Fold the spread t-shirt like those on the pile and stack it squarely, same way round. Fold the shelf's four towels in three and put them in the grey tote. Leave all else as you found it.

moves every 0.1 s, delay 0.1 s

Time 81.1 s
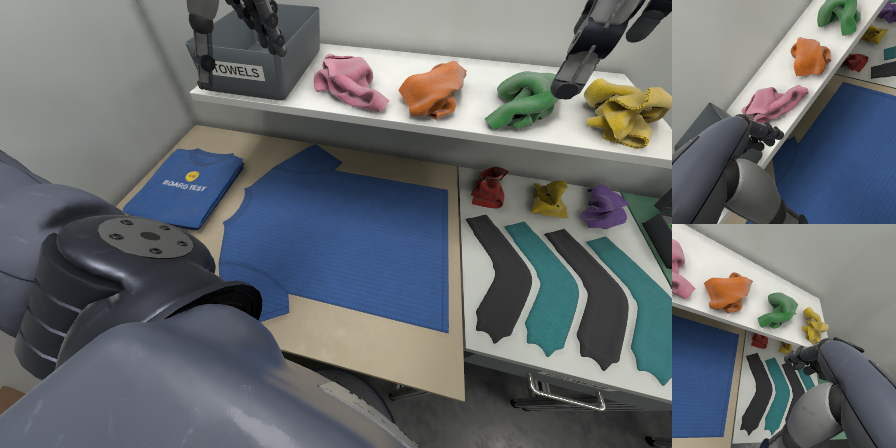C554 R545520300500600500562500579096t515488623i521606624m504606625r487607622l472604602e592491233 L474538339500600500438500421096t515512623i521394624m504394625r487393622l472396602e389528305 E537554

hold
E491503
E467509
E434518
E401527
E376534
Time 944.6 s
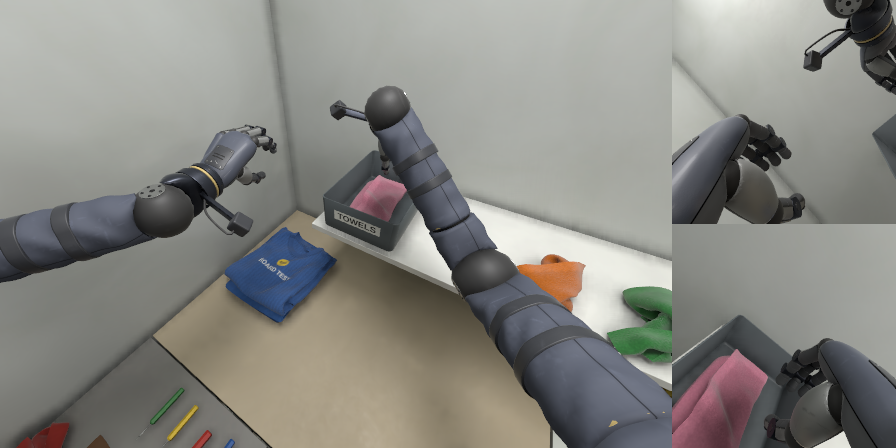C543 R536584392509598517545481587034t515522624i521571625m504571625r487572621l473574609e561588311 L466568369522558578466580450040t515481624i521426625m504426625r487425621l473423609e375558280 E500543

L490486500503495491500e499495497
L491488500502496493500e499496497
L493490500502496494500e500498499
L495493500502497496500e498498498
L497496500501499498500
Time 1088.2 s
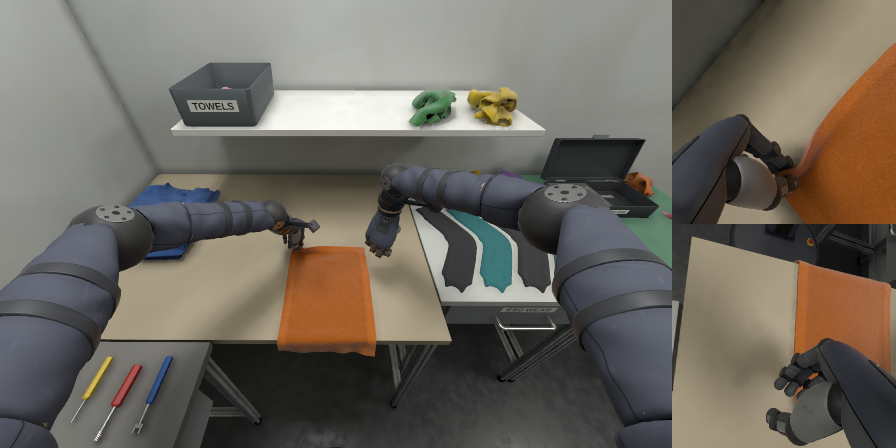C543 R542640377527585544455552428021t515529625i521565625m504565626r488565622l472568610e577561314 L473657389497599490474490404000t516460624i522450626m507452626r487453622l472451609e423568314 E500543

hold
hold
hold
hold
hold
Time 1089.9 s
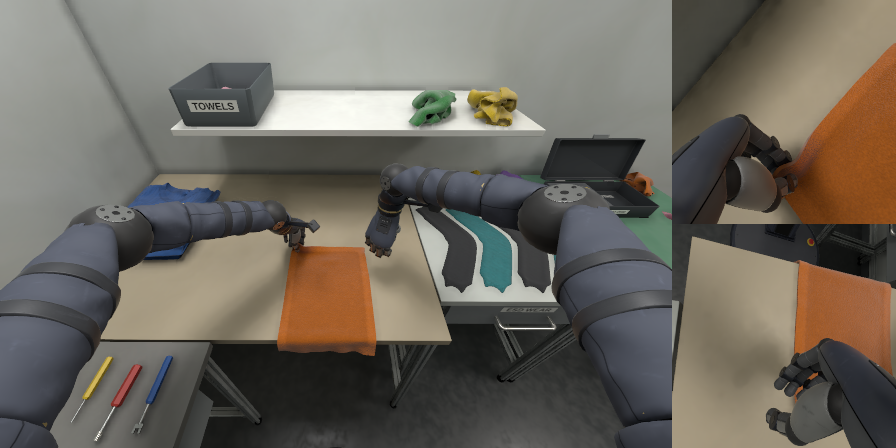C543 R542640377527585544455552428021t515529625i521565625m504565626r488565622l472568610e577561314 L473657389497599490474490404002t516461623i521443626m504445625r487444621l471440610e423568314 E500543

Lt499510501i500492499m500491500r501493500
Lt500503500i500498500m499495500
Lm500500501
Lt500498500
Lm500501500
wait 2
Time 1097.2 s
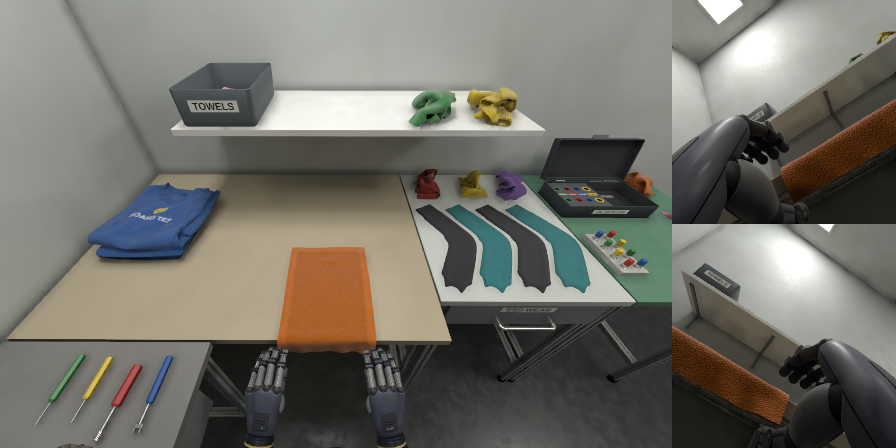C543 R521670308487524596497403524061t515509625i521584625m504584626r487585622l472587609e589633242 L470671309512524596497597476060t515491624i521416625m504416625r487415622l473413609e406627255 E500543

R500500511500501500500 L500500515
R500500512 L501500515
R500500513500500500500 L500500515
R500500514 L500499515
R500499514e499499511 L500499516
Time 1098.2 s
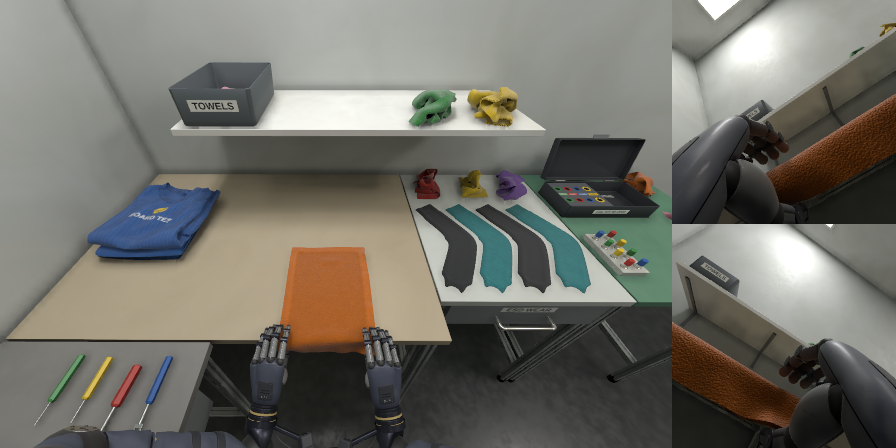C543 R522668318487524596497403524061t515509625i521584625m504584626r487585622l472587609e589632247 L470668321512524596497597476060t515491624i521416625m504416625r487415622l473413609e406626259 E500543

R500495489 L500495486
R500495490 L500493487
R500493490 L500491488
R500490490 L499490490
R500490493 L500490493
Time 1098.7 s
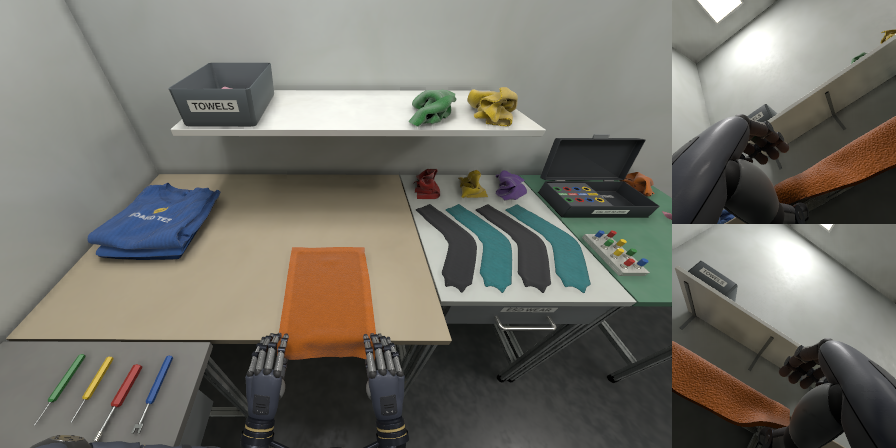C543 R522664313487524596497403524061t515509625i521584625m504584626r487585622l472587609e592631245 L470664314512524596497597476060t515491624i521416625m504416625r487415622l473413609e403625257 E500543

R500490496 L500490496
R500492499 L500492499
R500494500 L500494500
hold
hold
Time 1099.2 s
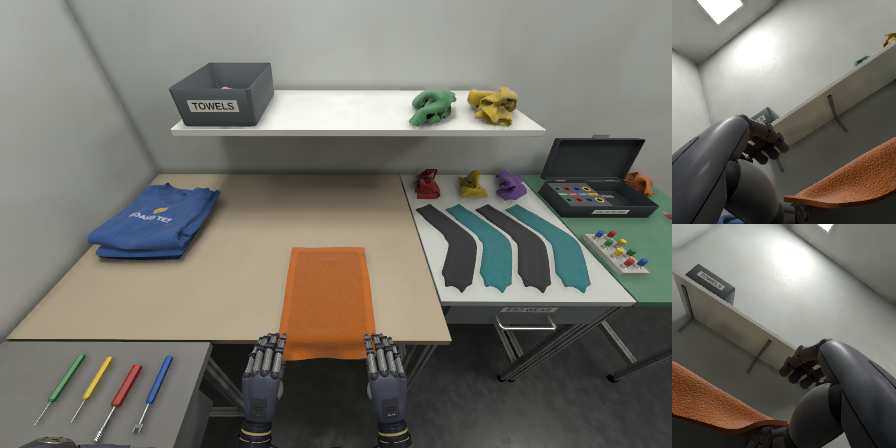C543 R522660311487524596497403524061t515509625i521584625m504584626r487585622l472587609e594630243 L470660312512524596497597476060t515491624i521416625m504416625r487415622l473413609e400623256 E500543

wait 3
R500501500t500506500i500495500m500495500r500495500l501494500 L500501500t500494500i500505500m500505500r500505500l500506500
R500502500 L500502500
R500503500i500495500m500495500r500495500l500494500 L500503499i500505500m500505500r500505500l499506500
R500503499t500504500i500495500m500494500r500495500l500494500 L500503499t500496500i500505500m500505500r500505500l499506500
R500503499t500504500i500495500m500494500r500495500l500494500 L500503500t500496500i500505500m500505500r500505500l500506500
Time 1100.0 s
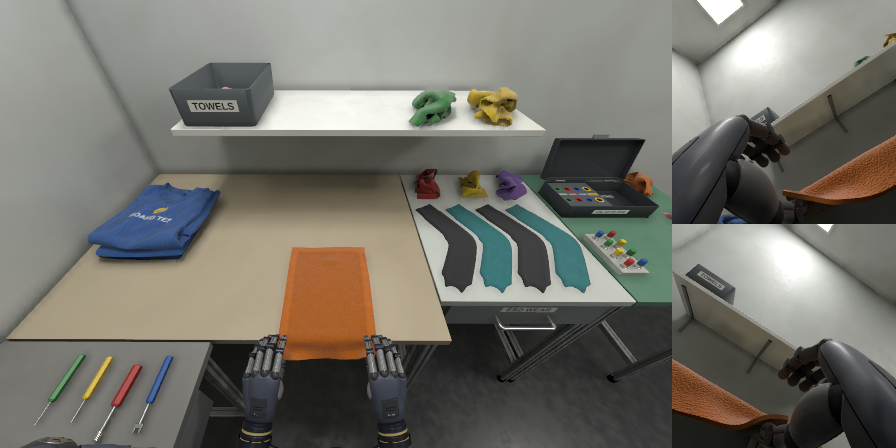C543 R521661311487524596497403524052t515514625i521580625m504580626r487580622l473582609e594630243 L470661312512524596497597476051t515486624i521420625m504420625r487419622l473419609e401624256 E500543

R500503500t500504500i500495500m500494500r500494500l500494500 L500503500i500505500m500505500r500505500l500506500
R500503500t500504500i500495500m500494500r500494500l500495500 L500503499t500496500i500505500m500505500r500505500l500506500
R500503500t500504500i500495500m500494500r500494500l500495500 L500503499t500496500i500504500m500505500r500505500l500506500
R500503499t500504500i500495500m500494500r500494500l500495500 L500503500t500496500i500504500m500505500r500505500l500505500
R500503499t500505500i500495500m500494500r500494500l500495500 L500503500t500496500i500504500m500505500r500505500l500505500e503501503
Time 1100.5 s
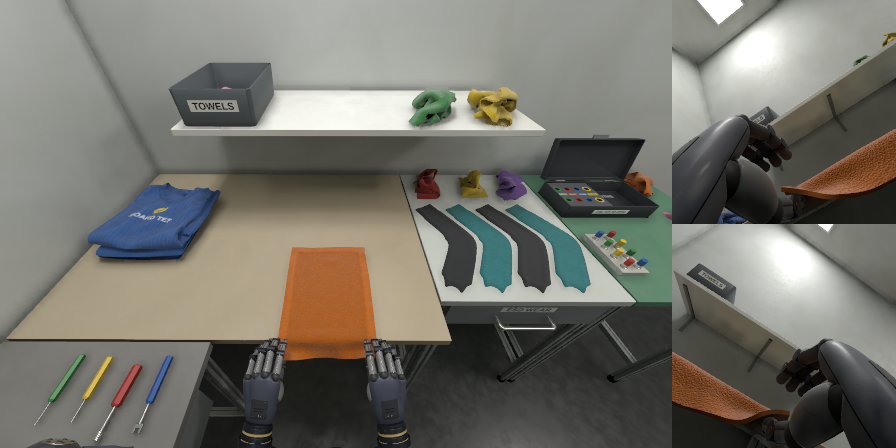C543 R521663311487524596497403524037t515519625i521572625m504570626r488572622l473573609e593631243 L470662312512524596497597476037t515480624i521428625m504428625r487427622l472429609e402624256 E500543

R500503500t500505500i500495500m500494500r500494500l500495500 L500503499t500496500i500504500m500505500r500505500l500505500
R500503500t500505500i500495500m500494500r500494500l500495500 L500503499t500496500i500504500m500505500r500505500l500505500
R500503500t499505500i500495500m500494500r500494500l500495500 L500503500t500496500i500504500m500505500r500505500l500505500
R500503499t499505500i500494500m500494500r500494500l500495500 L500502500t500495500i500504500m500505500r500505500l500505500
R500503499t500506500i500494500m500494500r500494500l500495500 L500502500t500495500i500504500m500505500r500506500l500504500
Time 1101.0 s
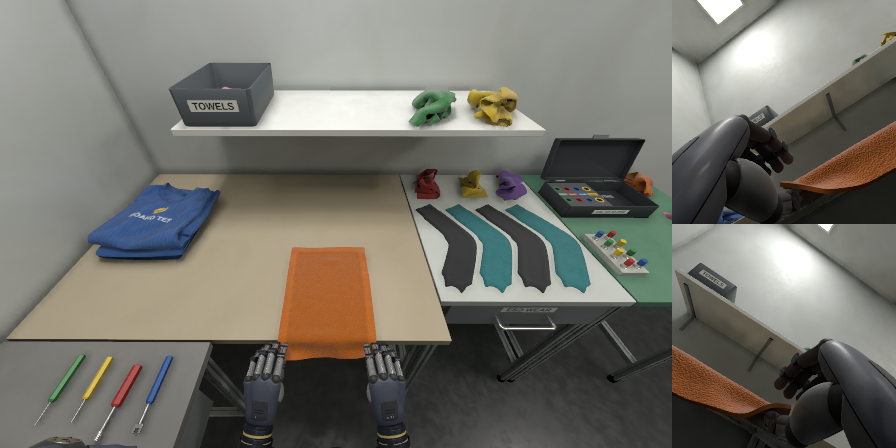C543 R522665311487524596497403524022t515526625i521565626m504561626r488562622l472565609e592631243 L470664312512524596497597476025t515475624i521434625m504436625r487435622l472436609e403625256 E500543

R500503500t500506500i500494500m500494500r500494500l500495500 L500503499t500495500i500504500m500505500r500506500l500504500
R500503500t500506500i500494500m500494500r500494499l500495500 L500503499t500495500i500504500m500506500r500506500l500504500
R500502500t500506500i500494500m500494500r500494499l500495500 L500503500t500495500i500504500m500506500r500506500l500504500
Rt500506500i500494500m500494500r500494500l500495500 Lt500495500i500504500m500506500r500506500l500505500
Rt500506499i500494499m500494499r500495500l500495500 Lt500495500i500505500m500506500r500506500l500505500
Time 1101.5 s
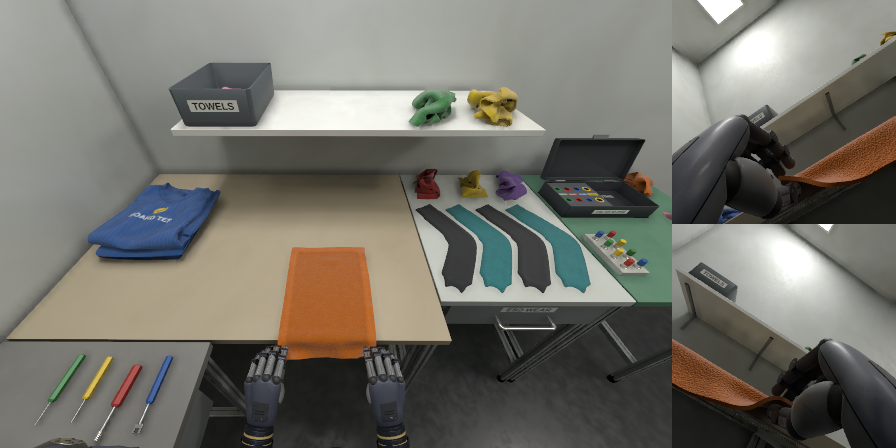C543 R522666311487524596497403524007t515534625i521557626m504553626r487554622l472558609e591632243 L470665311512524596497597476012t515468624i521439625m504443626r487443622l472442609e404625256 E500543

Rt500506500i500493499r500495500l500495500 Lt500495500i500505500m500506500r500506500l500505500
Rt500508499l500495500 Lt500495500i500505500m500506499r500506500l500505500
Rt501510497m500496498 Lt500494500i500505500m500505499
Rt502524491i499487495m501491496 Lt500493500i500506500
Rt504536482i498480491m501488493 Lt500496499i500507499
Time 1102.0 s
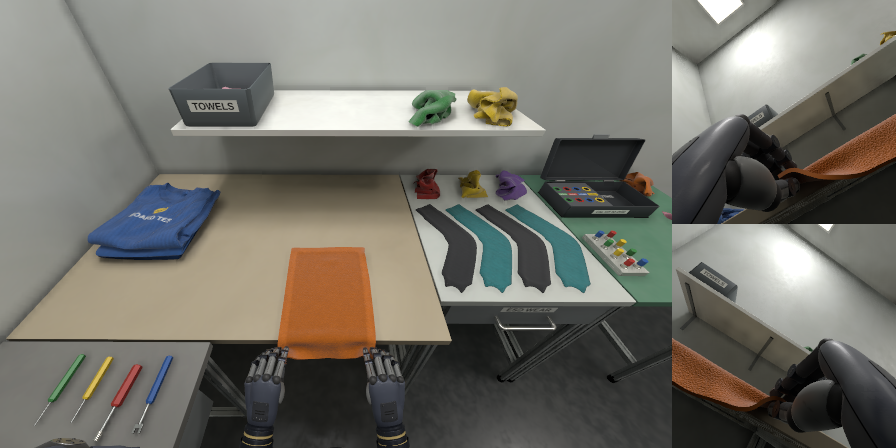C543 R521666311487524596497403524000t515537626i521552626m504550627r487547622l472550609e591632243 L470666312512524596497597476001t515464625i521445626m504450626r487452622l472450609e404625256 E500543

Rt504539480i497479490m501487493 Li500508498
Lt501481493i499511496m501507496
Lt503467487i498516493m501510495
Lt505458479i497520490m501513493
hold
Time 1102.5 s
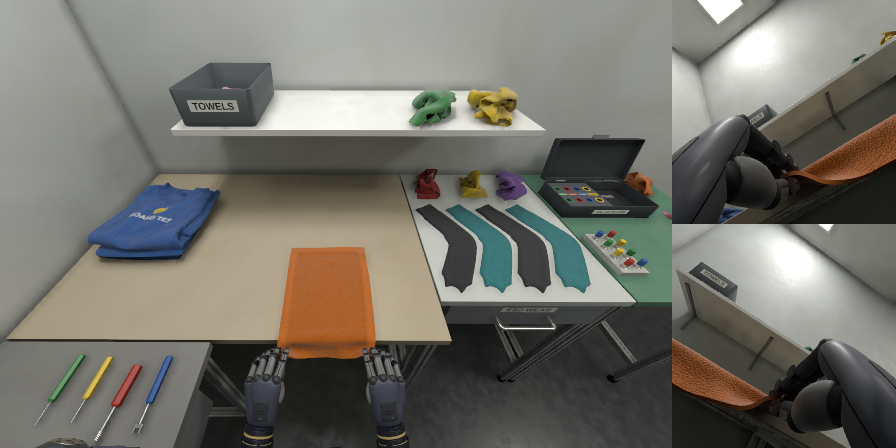C543 R521666311487524596497403524000t516538625i522551626m505549627r487547621l472549609e591632243 L470666312512524596497597476000t515463626i522448626m504451626r487453622l472451609e404625256 E500543

hold
hold
hold
hold
Re499502491
Re496504478
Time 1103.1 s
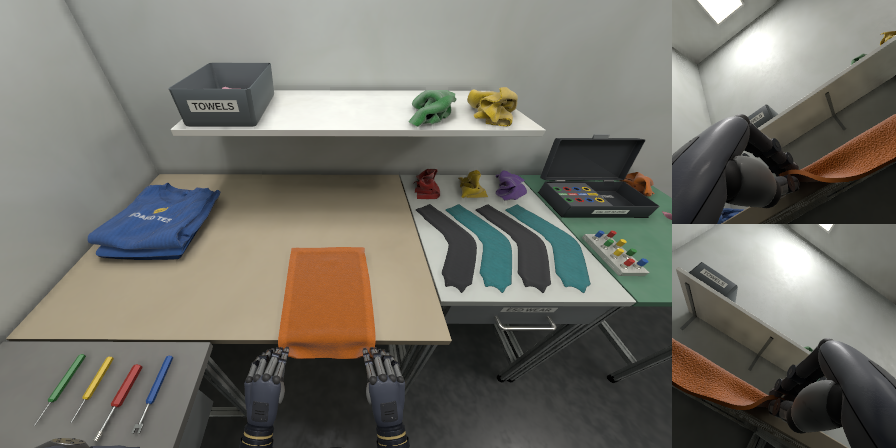C543 R521666311487524596497403524000t516538625i522551626m504549627r487547621l472549609e591632243 L470666312512524596497597476000t515462625i522447626m507451627r487453622l472451609e404625256 E500543

Re493504470
Re490504469
Re489504470
Re487503471
Re484502472
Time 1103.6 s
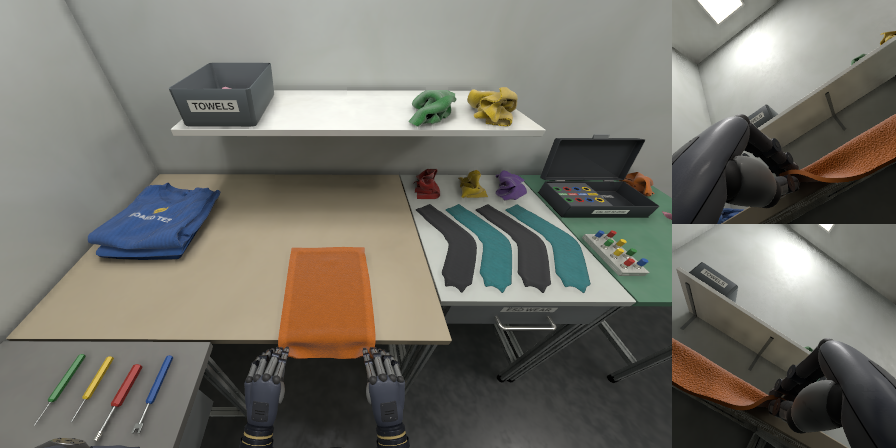C543 R521666311487524596497403524000t516538625i522551626m504549627r487547621l472549609e587634229 L470666312512524596497597476000t515462625i522447626m507451627r487453622l472451609e404625256 E500543

Re482501473
Re481501474
Re479501476
Re477500477
Re476499479
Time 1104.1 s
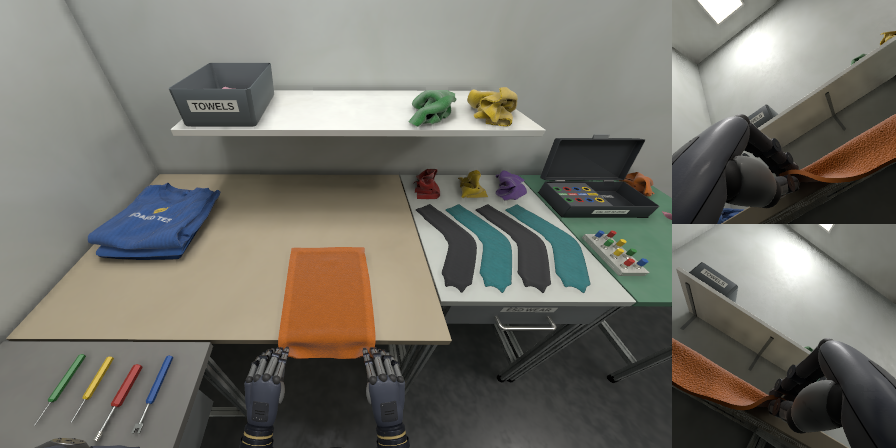C543 R521666311487524596497403524000t516538625i522551626m504549627r487547621l472549609e577634214 L470666312512524596497597476000t515462625i522447626m507451627r487453622l472451609e404625256 E500543

Re475499481
Re474498483
Re473498485
Re472497487
Re471497489
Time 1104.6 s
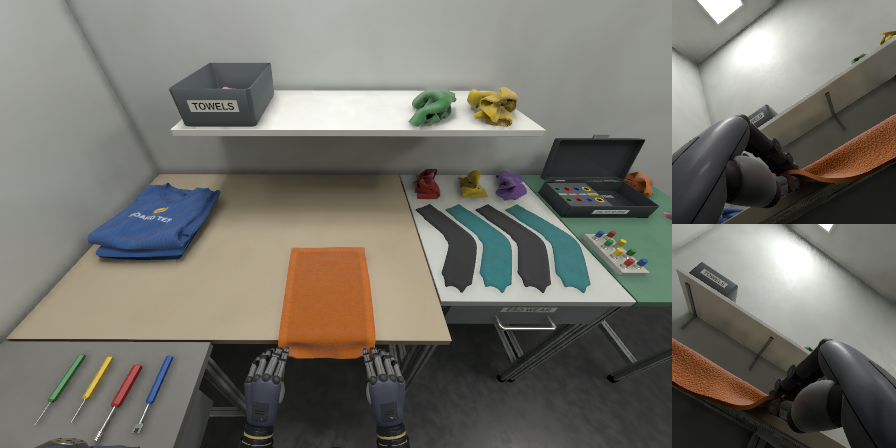C543 R521666311487524596497403524000t516538625i522551626m504549627r487547621l472549609e564633204 L470666312512524596497597476000t515462625i522447626m507451627r487453622l472451609e404625256 E500543

Re471496490
R500497501499500500500e478495490 L500497500499500500500
R500492501496499500500e488494489 L499493501496501500500
R501486503493499499500e496492484 L499486503492503501500
R501480505489499498500 L499480505489504502500
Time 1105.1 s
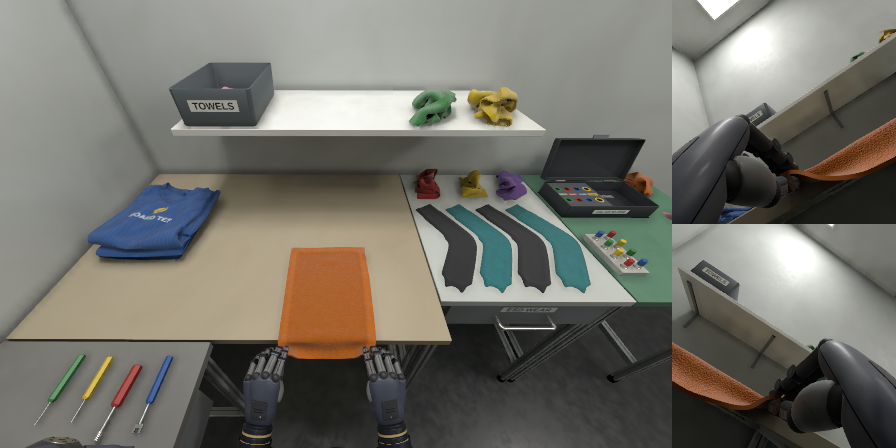C543 R521664311486528595496404528000t516538625i522551626m504549627r487547621l472549609e551631198 L470664312513528595497596472000t515462625i522447626m507451627r487453622l472451609e402624256 E500543

R501475507486498497500 L498476507487505502500
R500473509485496497500 L498474510485506503500
R500474512484495497500 L499474513483506503500
R500475515483495497500 L500475515483506503500
R500479517482496496500 L500479517483504504500e481472511
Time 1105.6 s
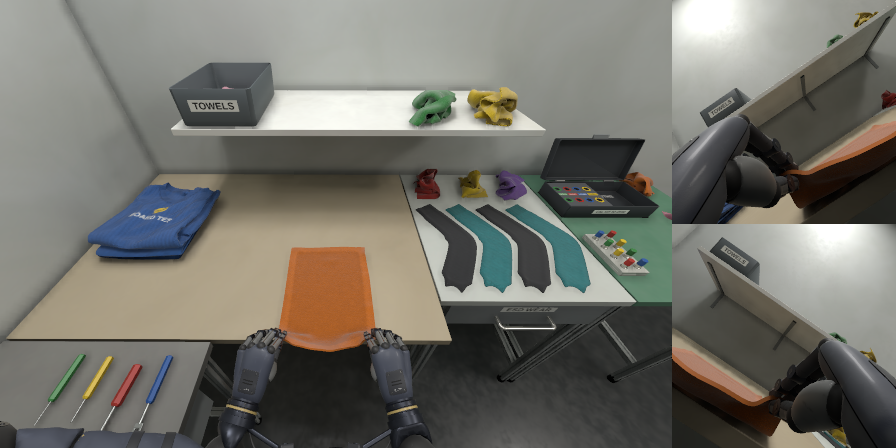C543 R522652316483553583489415552000t516539625i522551626m504549627r487547621l472549609e554627190 L469652317519554582488584447000t515461625i522447626m507450627r487453622l472451609e387611259 E500543

R500482519482497496500 L500482520483503505500
R500486521482498496500 L501485522483502505500m498513493
R500488523482498496500 L501487523482501504500
R500492524482499495500 L500492524482501504500
R500497525482499495500e497517548 L500496526482501505500
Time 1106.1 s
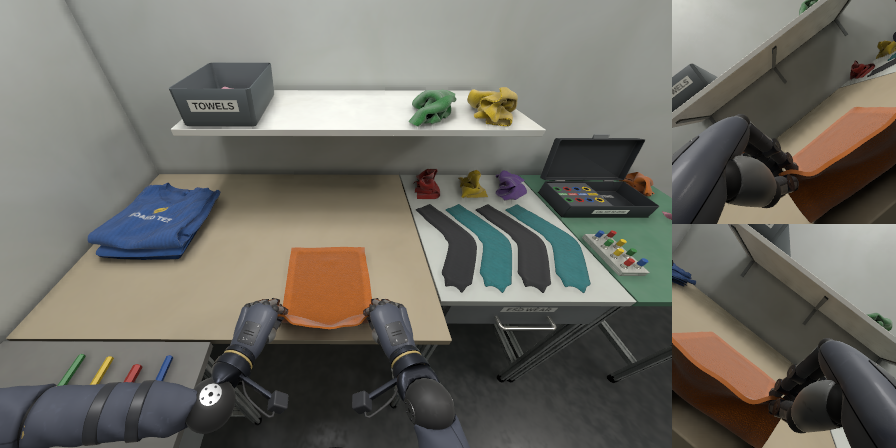C543 R522644325484576563481435574000t516539625i522551626m504549626r487547621l472549609e555632201 L470644326518577562479564426000t515461625i522447626m505450627r487453622l472451609e380598265 E500543

R499501526482500495500e505515556 L501500527482500505500
R500504528482500495500e508512560 L501503528482500505500
R500506528482500495500e508507562 L501507528482500505500
R499509528482500495500e509502562 L501508528482500505500
R499513528482500495500e513497561 L500513528482500505500
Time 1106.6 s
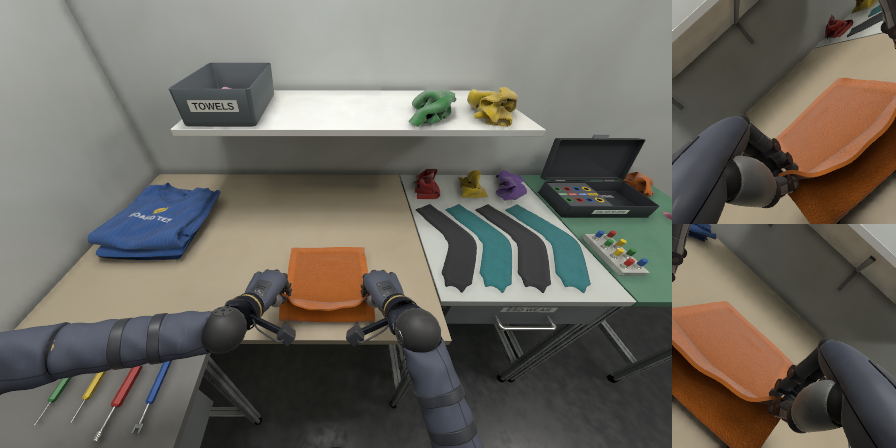C543 R522646340492595531476468592000t516539625i522551626m504549626r487547621l472549609e556639231 L470646341509595530473532409000t515461625i522447626m504450627r487453622l472451609e383590279 E500543

R500518527482500495500e517492559 L500519527482500505500
R500521523483500496500e516490551 L501521523483500505500
R500521518485500497500e512489541 L501521517485499504500
R500517511489500497500e509490529 L501517510489499503500
R500512506493500498500e506493518 L500512506492500502500
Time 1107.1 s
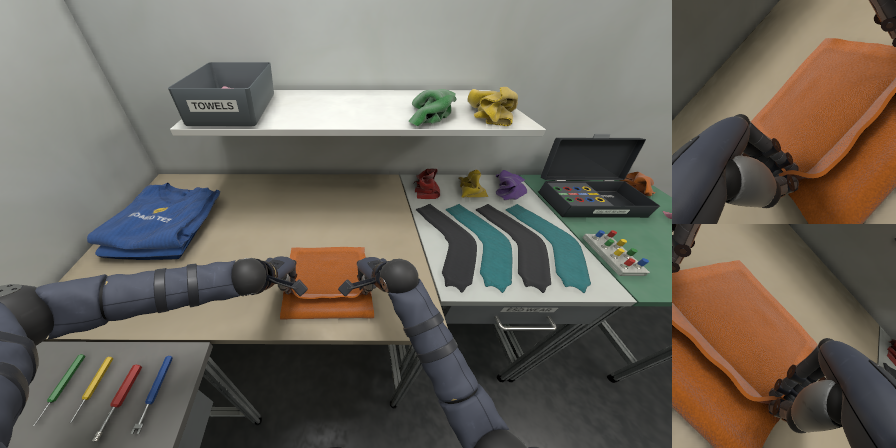C543 R522656351500600500475500597000t516539625i522551626m504549626r487547621l472549609e563635259 L470656352501600501472501404000t515461625i522447626m504450627r487453622l472451609e392585292 E500543

R500507502496500499500e504496510 L499507503496500502500
L500503500498500501500
hold
hold
hold
R499500501 L500500502
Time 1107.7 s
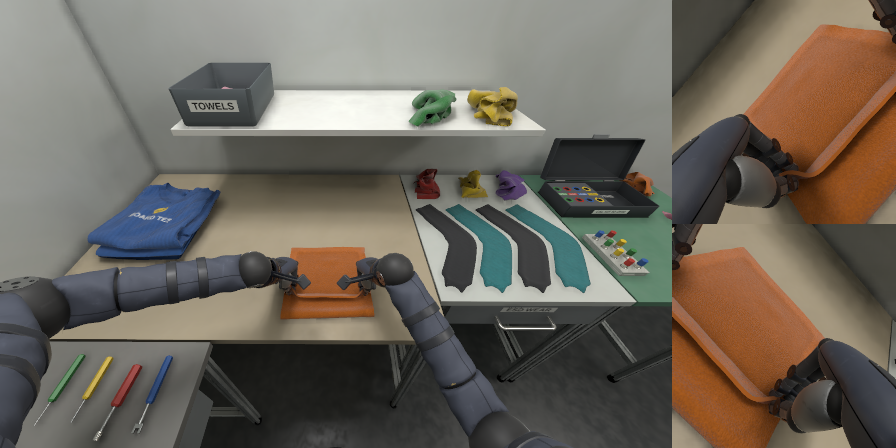C543 R522659352501600495475505597000t516539625i522551626m504549626r487547621l472549609e566633264 L470659353499600495472495404000t515461625i522447626m504450627r487453622l472451609e396585296 E500543

R500500502e506497505 L500500504
R500500502e510496507 L500500505
R501500502e509496506 L500500505
hold
hold
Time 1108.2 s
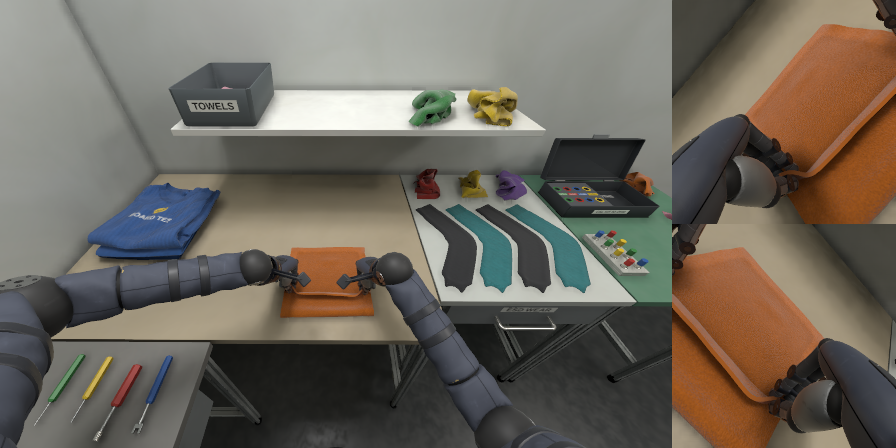C543 R522659353501600495475505597000t516539625i522551626m504549626r487547621l472549609e569632266 L470659355499600495472494404000t515461625i522447626m504450627r487453622l472451609e396584296 E500543

hold
hold
Rt504536481m501489493 Lt505462481
Rt502526488i498489495m500496496r500505501l499505501 Lt504473487i498513494m500506495r500495500l499496501
Rt500505496i499504499m500509499r500510500l499511501 Lt501495496i499496499m500492498r500488500l499489501
Rt499489499i499515499m501517500r500516500l500517500 Lt500511499i499487500m500484499r500481500l500482501
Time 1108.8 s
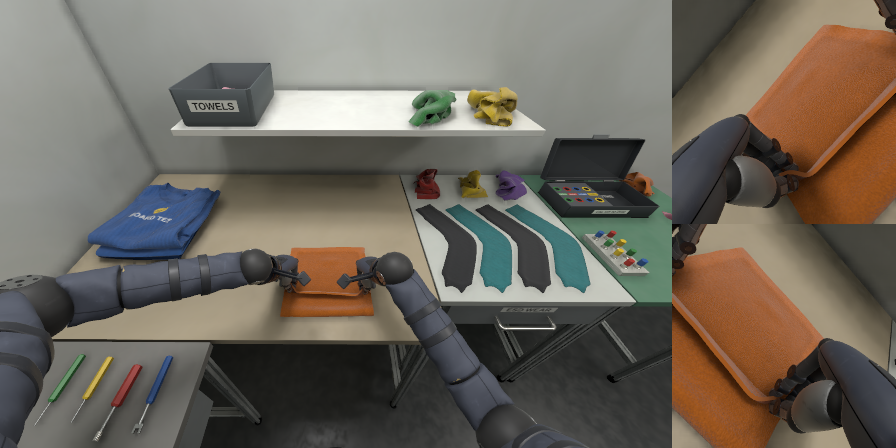C543 R522659353501600495475505597000t516539625i522551626m502548625r487547622l472550609e569632267 L470659355499600495472495404000t515461625i522447626m504450627r487452622l472450609e396584296 E500543

Rt499484500i499515499m501514500l500514500 Lt501514500i499484500r500484500
Rt500482501i499515499m501515500l501508499 Lt500516501i500488499m501488500r500489500l501492499
Rt500492501i500506500m501507500r500507500l501505499 Lt500507500i500496499m500495499r500496500l501495499
Rt500499500i500501500m500503500 Lt500502500
Lt500499500
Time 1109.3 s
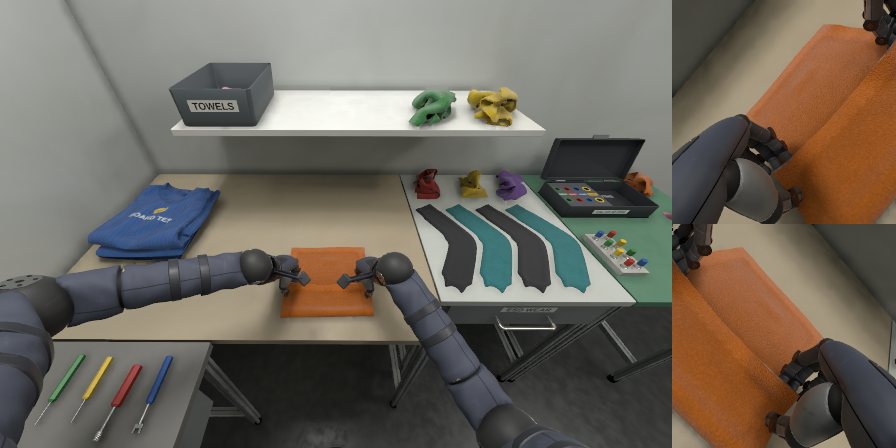C543 R522659353501600495475505597029t515524624i521569625m504568625r487564622l472567609e569632266 L470659355499600495472495404028t515475624i521431625m504433625r487432622l472433609e396584296 E500543

Li500501500
hold
R500500500
hold
R500500501 L500500501
R500500504e502498505 L500500504
R500499508e505495510 L501499508
R500498514500501500500e507491516 L501498514500499500500
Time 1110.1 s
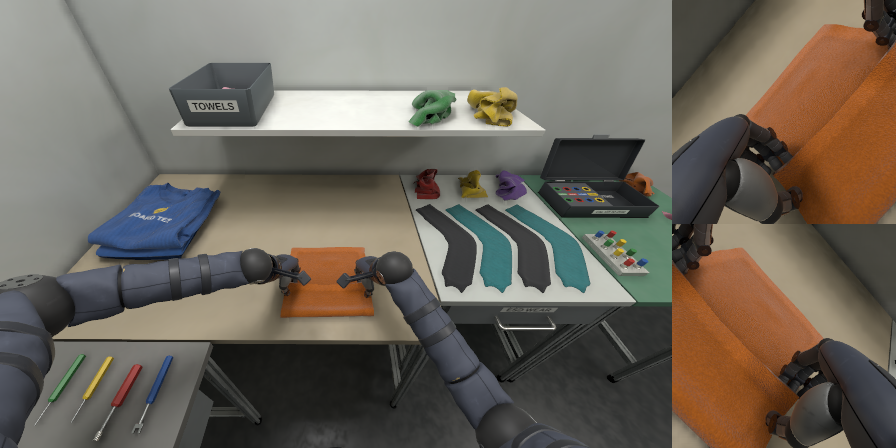C543 R522659353501600495475505597027t515526624i521568625m504567625r487568622l472569609e569632267 L470659355499600495472495404026t515474624i521433625m504432625r487432622l473430609e397584297 E500543

R500498520e508487522 L500497519500498500500
R500496524500502500500e506486524 L499496523501498500500
R501494527501502500500e501486523 L500494525501498500500
R501493527502502500500e500486522 L499493526502498500500
R500492527502501501500e501484522 L500492526502499499500
